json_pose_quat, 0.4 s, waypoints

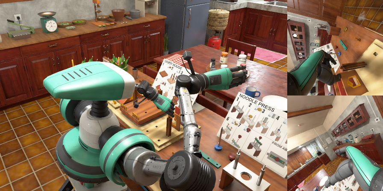R 478 -233 597, 90 38 -20, 43 -86 29, 96, tips 15 -12 123, 21 106 124, 4 106 125, -13 107 122, -28 104 102. L 509 108 191, 61 3 -79, -4 100 0, 22, tips 15 -21 124, 15 -73 125, 6 -43 74, -10 -40 66, -21 -39 59. Base. Camera -274 -742 986, 50 70 -51, 82 -58 0
{"right": {"position": [0.478, -0.233, 0.597], "rotation": [0.031, -0.728, -0.266, -0.631], "gripper": 0.096, "thumb": [0.015, -0.012, 0.123], "index": [0.021, 0.106, 0.124], "middle": [0.004, 0.106, 0.125], "ring": [-0.013, 0.107, 0.122], "little": [-0.028, 0.104, 0.102]}, "left": {"position": [0.509, 0.108, 0.191], "rotation": [0.321, -0.019, 0.947, 0.008], "gripper": 0.022, "thumb": [0.015, -0.021, 0.124], "index": [0.015, -0.073, 0.125], "middle": [0.006, -0.043, 0.074], "ring": [-0.010, -0.040, 0.066], "little": [-0.021, -0.039, 0.059]}, "base": [0.000, 0.000, 0.000]}

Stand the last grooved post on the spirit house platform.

{"left": {"position": [0.510, 0.109, 0.143], "rotation": [0.325, -0.020, 0.946, 0.005], "ring": [-0.010, -0.041, 0.065]}}
